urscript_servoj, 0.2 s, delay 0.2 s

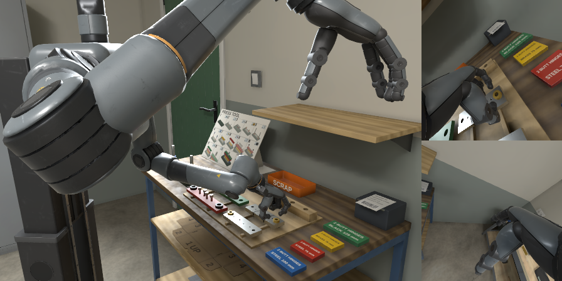R joints 45 72 -12 123 70 -98 48, 545 -267 528, 0 0 -100, 100 0 0, 96, tips 17 -13 122, 29 106 123, 6 107 125, -18 107 121. L joints -5 13 -26 97 -27 -70 69, 500 229 47, 3 2 -100, -81 -59 -3, 17, tips 17 -23 107, 26 -70 109, 6 -44 75, -13 -40 67. Torso joints 792. Base. Camera 391 -765 590, -9 96 -27, 100 9 -3
servoj([0.7916, 1.2631, -0.2062, 2.1526, 1.2221, -1.7068, 0.8314]) # right
rq_move(0) # right
set_thumb([0.017, -0.013, 0.122]) # right
set_index([0.029, 0.106, 0.123]) # right
set_middle([0.006, 0.107, 0.125]) # right
set_ring([-0.018, 0.107, 0.121]) # right
servoj([-0.0904, 0.2213, -0.4563, 1.6933, -0.4684, -1.2239, 1.2040]) # left
rq_move(209) # left
set_thumb([0.017, -0.023, 0.107]) # left
set_index([0.026, -0.070, 0.109]) # left
set_middle([0.006, -0.044, 0.075]) # left
set_ring([-0.013, -0.040, 0.067]) # left
set_torso([0.792])
set_base([0.000, 0.000, 0.0000])

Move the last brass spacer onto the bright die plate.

servoj([0.7933, 1.2619, -0.2087, 2.1507, 1.2216, -1.7067, 0.8309]) # right
servoj([-0.0672, 0.2149, -0.4555, 1.6631, -0.4661, -1.2138, 1.2104]) # left
set_thumb([0.017, -0.024, 0.107]) # left
